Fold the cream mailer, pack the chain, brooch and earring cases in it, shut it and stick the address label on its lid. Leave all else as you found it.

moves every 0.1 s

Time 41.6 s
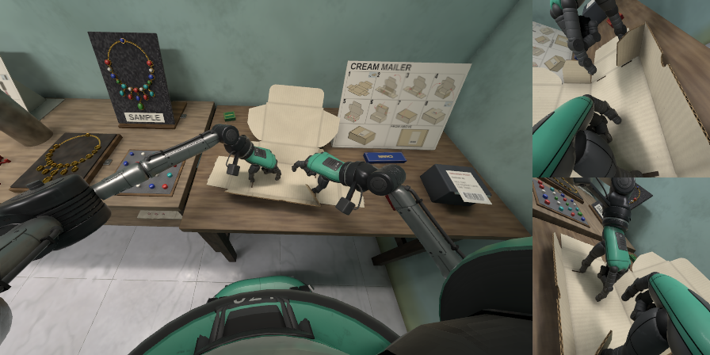C554 R528613327479596521434470569049t514503625i515590625m507544574r490540566l479539560e596590230 L498627340500600500400500491048t515497624i515411625m506456574r490460566l479461560e417568282 E493549

R478519493492507492500t501502500
R484517492495505494500t502502500 Li500501500
R492511494
R498503499
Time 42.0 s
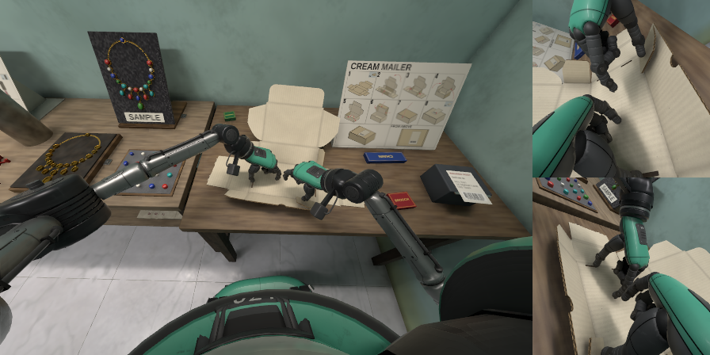C554 R522618324487598516436479574047t514505625i515590625m507544574r490540566l479539560e589595231 L498627340500600500400500491048t515496624i515410625m506456574r490460566l479461560e417568282 E493549

R506488505502498502500t502500499
R511476510504496504500t502499499
R513470510505496505500 Lt497500499
R513467509505496505500t500498500
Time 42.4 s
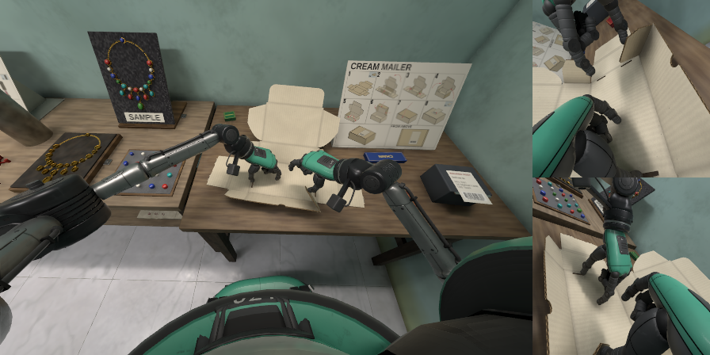C554 R527608327481596521434471570047t516505624i515590625m507544574r490540566l479539560e594592233 L498627340500600500400500491048t515497624i515410625m506456574r490460566l479461560e417568282 E493549

R512464506504496505500
R511465504504497504500e509493504
R506479503502498503500
R502493502
